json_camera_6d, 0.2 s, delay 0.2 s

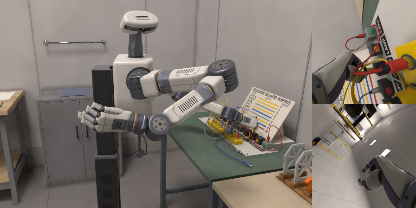R -212 25 814, -80 -40 45, -55 17 -82, 12, tips 15 28 125, 15 66 125, 6 44 74, -10 40 66, -22 39 59. L 615 150 1679, 55 33 77, -77 -14 62, 0, tips 13 -39 124, 16 -56 126, 7 -45 63, -10 -42 56, -22 -41 51. Base. Camera 710, 0 -96 -29
{"right": {"position": [-0.212, 0.025, 0.814], "rotation": [-0.253, 0.902, 0.351, -0.548, 0.165, -0.820], "gripper": 0.012, "thumb": [0.015, 0.028, 0.125], "index": [0.015, 0.066, 0.125], "middle": [0.006, 0.044, 0.074], "ring": [-0.010, 0.040, 0.066], "little": [-0.022, 0.039, 0.059]}, "left": {"position": [0.615, 0.150, 1.679], "rotation": [-0.317, 0.932, -0.178, -0.772, -0.145, 0.619], "gripper": 0.000, "thumb": [0.013, -0.039, 0.124], "index": [0.016, -0.056, 0.126], "middle": [0.007, -0.045, 0.063], "ring": [-0.010, -0.042, 0.056], "little": [-0.022, -0.041, 0.051]}, "base": [0.000, 0.000, 0.000]}

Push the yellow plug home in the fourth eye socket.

{"right": {"position": [-0.210, 0.024, 0.815], "rotation": [-0.255, 0.902, 0.350, -0.548, 0.163, -0.820], "gripper": 0.012, "thumb": [0.015, 0.028, 0.125], "index": [0.015, 0.066, 0.125], "middle": [0.006, 0.044, 0.074], "ring": [-0.010, 0.040, 0.066], "little": [-0.021, 0.039, 0.059]}, "left": {"position": [0.613, 0.151, 1.681], "rotation": [-0.328, 0.928, -0.178, -0.774, -0.156, 0.614], "gripper": 0.000, "thumb": [0.015, -0.037, 0.123], "index": [0.018, -0.055, 0.124], "middle": [0.007, -0.044, 0.069], "ring": [-0.010, -0.041, 0.059], "little": [-0.021, -0.039, 0.056]}, "base": [0.000, 0.000, 0.000]}
